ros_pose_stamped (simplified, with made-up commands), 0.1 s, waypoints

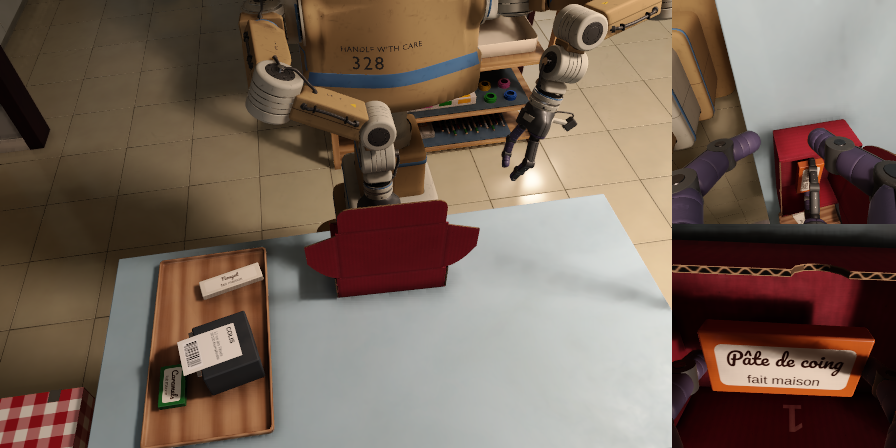R 423 -88 53, 24 -1 -97, 4 100 0, 107, tips 0 -62 147, 0 62 148. L 346 208 177, 19 -34 -92, 98 0 20, 34, tips 0 25 146, 0 -25 147. Base. Camera 1187 -204 1054, -65 2 -76, 11 99 -7
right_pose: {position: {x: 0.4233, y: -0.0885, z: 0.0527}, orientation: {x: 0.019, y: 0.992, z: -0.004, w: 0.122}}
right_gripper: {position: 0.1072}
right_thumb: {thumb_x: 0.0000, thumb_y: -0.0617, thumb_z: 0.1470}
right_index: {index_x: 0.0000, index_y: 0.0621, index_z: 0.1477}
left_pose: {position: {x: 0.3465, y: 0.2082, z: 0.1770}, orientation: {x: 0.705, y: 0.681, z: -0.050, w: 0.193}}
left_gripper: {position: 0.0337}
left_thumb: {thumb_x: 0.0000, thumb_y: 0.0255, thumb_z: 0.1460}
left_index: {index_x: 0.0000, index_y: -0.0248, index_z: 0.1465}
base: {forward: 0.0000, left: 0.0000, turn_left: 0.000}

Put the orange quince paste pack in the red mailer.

right_pose: {position: {x: 0.4228, y: -0.0884, z: 0.0274}, orientation: {x: 0.014, y: 0.992, z: -0.003, w: 0.123}}
right_gripper: {position: 0.0923}
right_thumb: {thumb_x: 0.0000, thumb_y: -0.0538, thumb_z: 0.1481}
right_index: {index_x: 0.0000, index_y: 0.0499, index_z: 0.1493}
left_pose: {position: {x: 0.3465, y: 0.2077, z: 0.1769}, orientation: {x: 0.708, y: 0.678, z: -0.047, w: 0.193}}
left_gripper: {position: 0.0329}
left_thumb: {thumb_x: 0.0000, thumb_y: 0.0253, thumb_z: 0.1462}
left_index: {index_x: 0.0000, index_y: -0.0245, index_z: 0.1468}
base: {forward: 0.0000, left: -0.0008, turn_left: 0.000}
